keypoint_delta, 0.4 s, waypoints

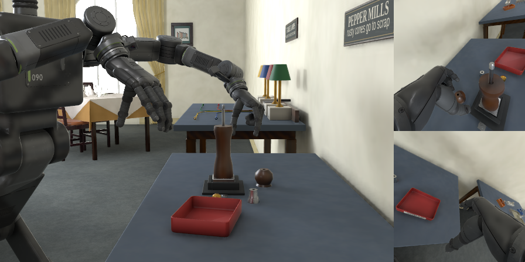R -111 111 892, 0 100 0, 89 0 -46, 96, tips 15 -12 123, 21 106 124, 4 106 125, -13 107 122, -28 104 102. L 142 190 1295, -17 94 -28, -75 7 66, 47, tips 15 -4 125, 15 -87 125, 6 -44 74, -9 -40 66, -21 -39 60. Base. Camera 355, 0 14 99, 100 1 0

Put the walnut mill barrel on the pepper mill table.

R500500500499500500499500500 L463468528485473429499480467t500498499i500500500m500501500r499500500l500500500 B500500500
